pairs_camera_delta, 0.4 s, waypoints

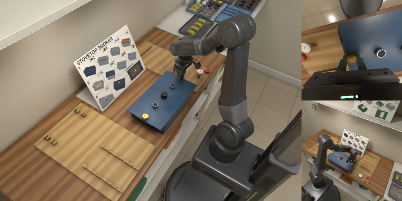R 167 -131 1371, -7 66 75, -65 54 -53, 28. Base. Camera 1036, 7 -66 -75

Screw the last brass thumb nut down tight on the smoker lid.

position x=+0 y=+0 z=+0 rotation rx=-0.1 ry=+0.3 rz=+0.3 grip=+15 | base forward=+0 left=+0 turn_left=+0.0
